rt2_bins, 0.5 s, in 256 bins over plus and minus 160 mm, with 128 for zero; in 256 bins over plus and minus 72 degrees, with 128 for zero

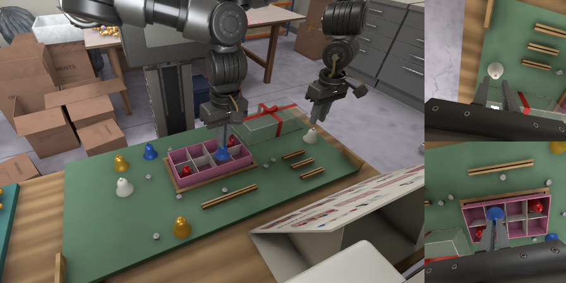R 526 -1 122, 0 0 -100, 11 -99 0, 6. L 524 325 105, 0 0 -100, 3 -100 0, 24. Base. Camera 963 -211 540, -70 29 -66, 38 93 0

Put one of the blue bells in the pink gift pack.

0 127 128 107 128 128 128 255 128 128 128 128 128 128 200 128 128 128
